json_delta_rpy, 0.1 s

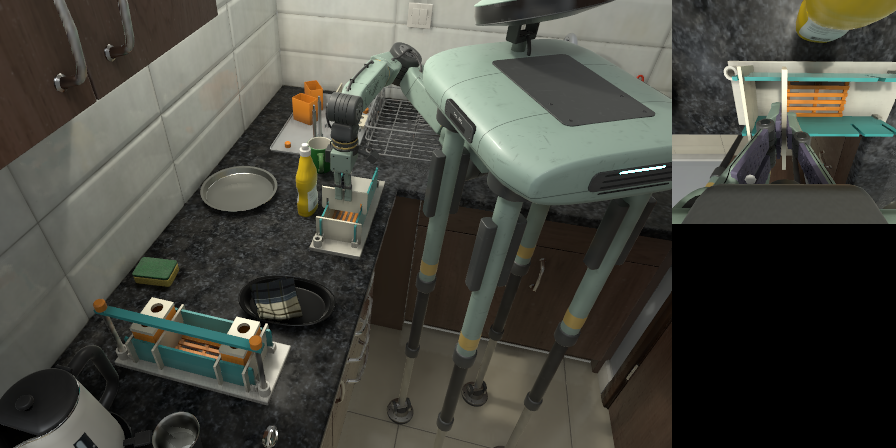R 276 332 130, 0 0 -100, 88 -47 0, 4. Base. Camera -719 579 907, 74 -17 -65, -22 -98 0

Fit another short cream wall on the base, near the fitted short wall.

{"arm": {"position": {"x": 0.0, "y": 0.0, "z": -2.6}, "grip": 0.00}}
